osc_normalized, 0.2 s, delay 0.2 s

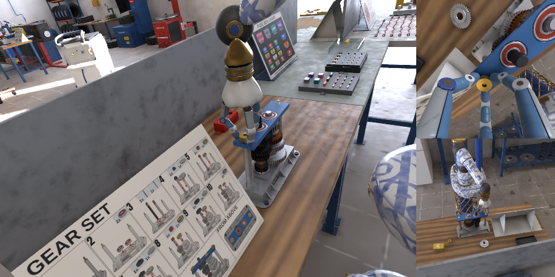R 504 85 213, 0 0 -100, -97 -25 0, 27, tips 0 -21 147, 16 8 146, -21 12 147. Base. Camera 231 540 555, 55 -63 -54, -81 -56 -17

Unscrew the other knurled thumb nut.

[0.000, -0.001, 0.002, 0.000, 0.000, -0.671, 0.48, 0.000, -0.025, -0.005, 0.029, 0.016, 0.000, -0.008, 0.004, 0.000, 0.000, 0.000, 0.000]
